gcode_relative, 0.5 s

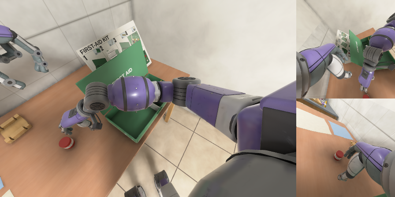R 393 158 100, 3 14 -99, 25 96 15, 67, tips 15 6 125, 24 87 126, 7 88 126, -10 40 66. L 421 137 372, 0 0 -100, -76 65 0, 41, tips 15 -19 124, 24 -74 126, 6 -74 126, -10 -40 66. Base. Head -25 55. Camera 134 -31 545, 52 -24 -82, -42 -91 0

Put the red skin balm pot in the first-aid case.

T1 G91 G1 X2.2 Y78.3 Z-8.7 A1.1 B-0.1 C-0.2 S66.6
T2 G91 G1 X0.0 Y0.0 Z0.0 A0.0 B0.0 C0.0 S40.7
